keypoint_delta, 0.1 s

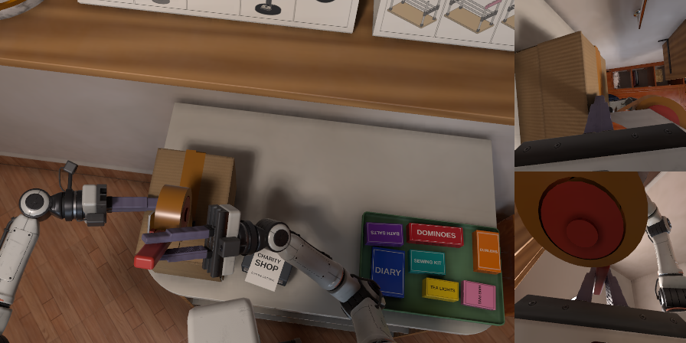R -183 816 193, -84 -49 -22, -12 57 -82, 22. L -211 1023 342, 96 27 11, 27 -96 3, 0. Base. Camera 1239, 1 92 38, 100 -1 0

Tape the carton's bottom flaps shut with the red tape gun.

R494508452497511481500504501 L501506500499505501499505500 B500500500
